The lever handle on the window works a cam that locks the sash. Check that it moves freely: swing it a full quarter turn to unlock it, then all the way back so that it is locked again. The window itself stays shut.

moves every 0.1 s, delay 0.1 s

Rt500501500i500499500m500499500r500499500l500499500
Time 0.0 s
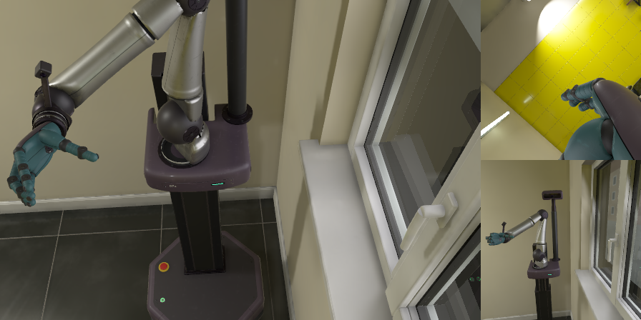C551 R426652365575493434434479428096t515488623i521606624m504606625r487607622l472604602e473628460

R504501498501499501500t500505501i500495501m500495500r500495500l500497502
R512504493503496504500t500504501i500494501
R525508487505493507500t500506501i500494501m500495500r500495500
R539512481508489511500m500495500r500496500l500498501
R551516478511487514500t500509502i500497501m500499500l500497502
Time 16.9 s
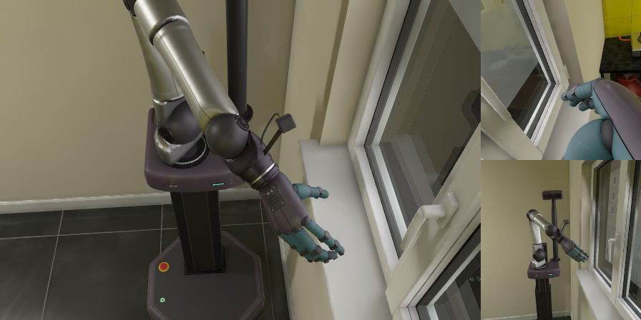C551 R539678357578562506507500400096t515488623i521606624m504606625r487607622l472604602e453627457

hold
hold
R499500501
hold
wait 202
done
